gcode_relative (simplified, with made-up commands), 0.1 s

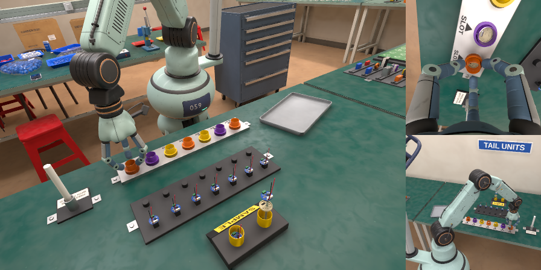R 333 -392 49, 0 0 -100, 98 -22 0, 35, tips 0 -25 147, 22 13 146, -22 13 146. Base. Camera 853 -441 439, -72 40 -57, 54 84 -9

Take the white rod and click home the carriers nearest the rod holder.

G91 G1 X0.8 Y-6.1 Z12.9 A0.0 B0.0 C0.0 S29.1
M100 (thumb) 0.0 -1.0 -1.0
M100 (index) 1.0 1.0 -1.0
M100 (middle) 0.0 0.0 -1.0
